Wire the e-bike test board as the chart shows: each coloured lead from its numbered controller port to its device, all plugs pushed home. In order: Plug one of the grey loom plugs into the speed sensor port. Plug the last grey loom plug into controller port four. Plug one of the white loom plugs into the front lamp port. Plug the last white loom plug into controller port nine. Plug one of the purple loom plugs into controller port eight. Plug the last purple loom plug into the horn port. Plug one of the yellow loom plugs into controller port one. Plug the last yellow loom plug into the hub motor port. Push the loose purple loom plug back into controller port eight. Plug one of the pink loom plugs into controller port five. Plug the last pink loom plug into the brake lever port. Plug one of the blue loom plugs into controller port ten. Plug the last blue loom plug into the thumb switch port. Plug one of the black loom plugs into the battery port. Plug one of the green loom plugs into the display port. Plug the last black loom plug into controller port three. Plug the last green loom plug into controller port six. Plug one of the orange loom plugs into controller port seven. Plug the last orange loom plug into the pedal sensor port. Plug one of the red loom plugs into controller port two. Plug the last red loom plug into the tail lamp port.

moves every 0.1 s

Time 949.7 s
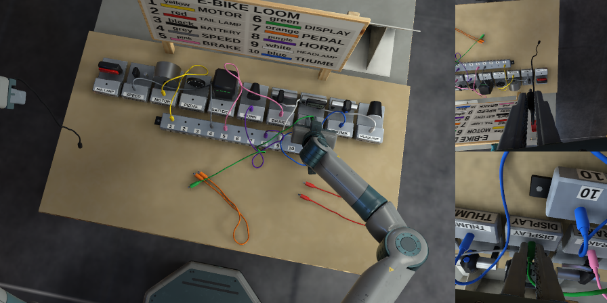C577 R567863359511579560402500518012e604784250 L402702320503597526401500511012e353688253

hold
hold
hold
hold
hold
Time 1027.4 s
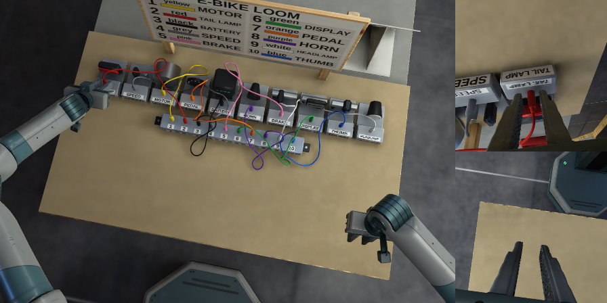C577 R587824260497598483402500519028e636754200 L395863390512579560402500519028e352765285

hold
L499493494
L497480486
R499499499500500500540 L495464475499500500500e476477483
R499498498500500500540 L494451465497500500500e471469479
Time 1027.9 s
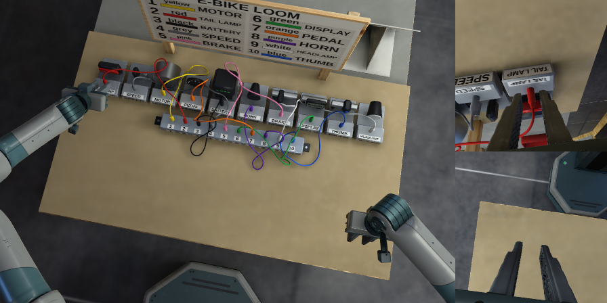C577 R587824260497598483402500519028e636754200 L394860388512579561402500519028e348762282

R499498498500500500540e499499503 L494443457493500501500e471462476
R500499499500500500540e499498503 L494441450488500502500e474461476
R500500499500500500540 L496444444484500503500e480462479
R500500500500500500521 L497448438480500504500e484465481
L499454431477500505500e488467483
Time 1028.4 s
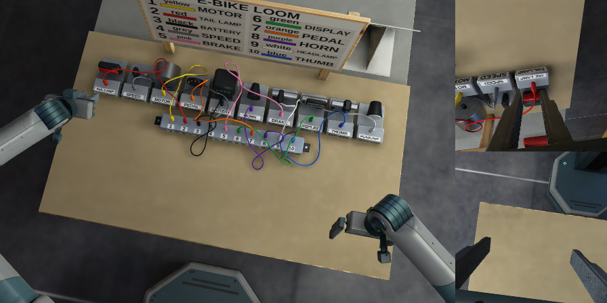C577 R587824260497598483402500519128e636753200 L392838370509586551402500518028e336747271

R500499499 L500461424475500505500e491474486
L500471418473501505500e494479489
L500480415472501505500e495484491
L499488413472501505540e496486492
L499494411473500505540
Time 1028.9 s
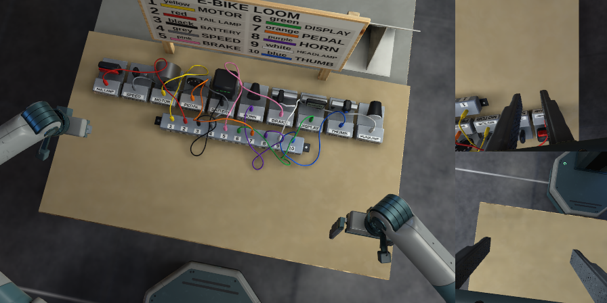C577 R587824260497598483402500519128e636753200 L392824337503599516402500519045e332739265

L499497412474500505540
L499499414477500505540
L499499421481500504540
L500499432485500503520
L499499449e492509491
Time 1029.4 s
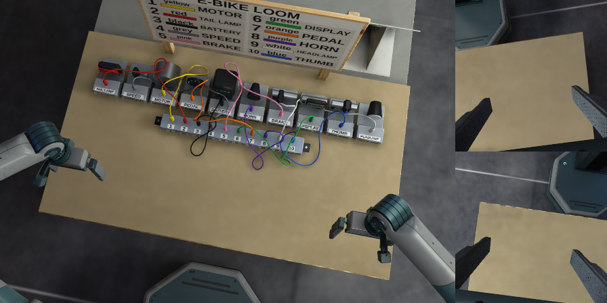C577 R587824260497598483402500519128e636753200 L392824307498599490402500519128e328739260

L499499469494500501500e495507495
Le498506499
hold
hold
hold
